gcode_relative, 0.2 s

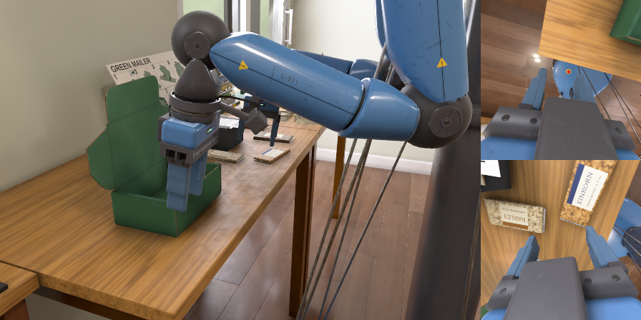R 353 -281 76, 15 -5 -99, -97 -20 -14, 78. L 309 275 167, 15 0 -99, 0 -100 0, 45. Base. Camera 60 785 439, 28 -89 -36, -95 -30 0

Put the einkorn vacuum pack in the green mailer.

T1 G91 G1 X-17.6 Y-38.1 Z-9.6 A2.5 B4.7 C-14.7 S78.2
T2 G91 G1 X-0.8 Y0.8 Z-0.6
